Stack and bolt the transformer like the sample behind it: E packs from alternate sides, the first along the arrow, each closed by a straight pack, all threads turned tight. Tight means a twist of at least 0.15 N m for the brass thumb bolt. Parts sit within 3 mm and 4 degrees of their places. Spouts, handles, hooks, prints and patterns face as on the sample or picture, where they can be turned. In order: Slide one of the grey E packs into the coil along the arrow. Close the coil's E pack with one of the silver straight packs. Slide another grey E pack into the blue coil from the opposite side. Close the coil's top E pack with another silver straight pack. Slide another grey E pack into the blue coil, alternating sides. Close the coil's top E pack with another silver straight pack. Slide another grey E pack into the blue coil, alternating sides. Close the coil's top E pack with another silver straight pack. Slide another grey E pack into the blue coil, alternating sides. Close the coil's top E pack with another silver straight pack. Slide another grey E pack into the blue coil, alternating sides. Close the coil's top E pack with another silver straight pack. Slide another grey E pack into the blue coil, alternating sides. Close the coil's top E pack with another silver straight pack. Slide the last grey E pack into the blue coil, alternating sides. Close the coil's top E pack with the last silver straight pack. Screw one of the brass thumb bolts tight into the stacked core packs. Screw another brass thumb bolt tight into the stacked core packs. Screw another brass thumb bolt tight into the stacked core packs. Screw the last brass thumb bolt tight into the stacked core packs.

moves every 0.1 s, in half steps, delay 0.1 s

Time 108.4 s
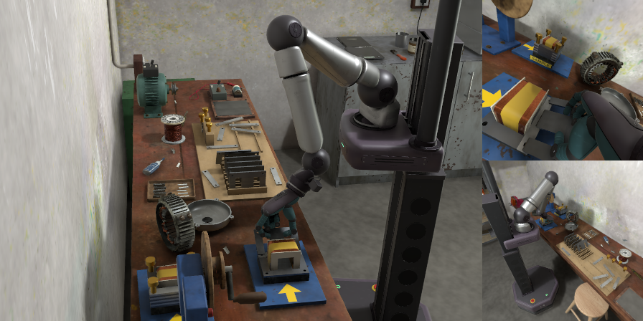C527 R528734583504597476401501485021t518522607i517571609m506545563r489543556l478542551e531605635

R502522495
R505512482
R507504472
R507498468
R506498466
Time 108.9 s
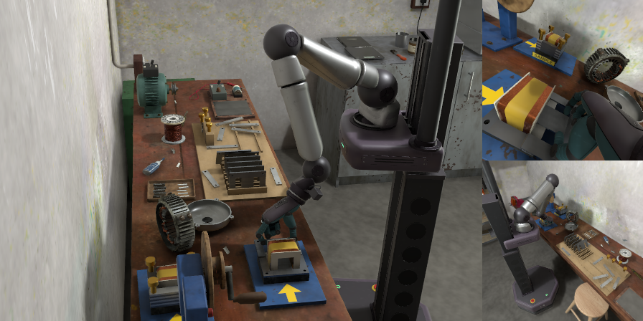C527 R529738580504597476401501485021t517522607i517571609m506545563r489543556l478542551e529610632

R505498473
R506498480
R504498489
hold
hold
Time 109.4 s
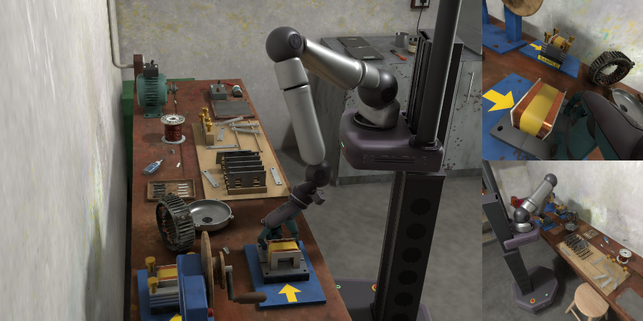C527 R530738575504597476401500485021t517522607i517571609m506545563r489543556l478542551e530611627

hold
Rt502516494i502484493
Rt501506498i501494498
R501496502t500499500i500501500
R501494502t499497500i500503500
R501492502t498496500i499505500
